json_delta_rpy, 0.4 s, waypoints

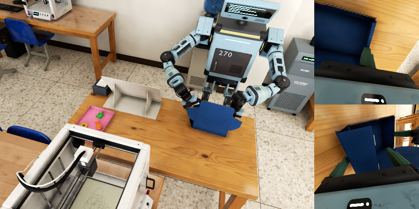R 481 -157 106, 3 68 -73, 4 73 68, 110. L 491 72 90, 0 -1 -100, 5 100 -1, 0. Base. Camera 1653 -191 1219, -71 -16 -69, -27 96 6

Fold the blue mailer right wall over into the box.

{"right": {"position": {"x": 2.1, "y": 12.7, "z": 2.1}, "rotation": {"roll": 3.4, "pitch": -0.4, "yaw": 0.0}, "grip": 0.86}, "left": {"position": {"x": 0.7, "y": 0.9, "z": -10.1}, "rotation": {"roll": 0.1, "pitch": 0.0, "yaw": 0.1}}, "base": {"forward": 0.0, "left": -0.1, "turn_left": 0.0}}
